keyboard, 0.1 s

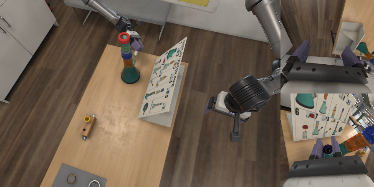R -38 839 657, 55 22 -80, -50 -69 -53, 25. L 266 603 180, 0 100 0, -93 0 37, 94. Base. Camera 991, -3 92 40, 100 4 0

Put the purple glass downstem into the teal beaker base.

R> a1 f2 s2 x6
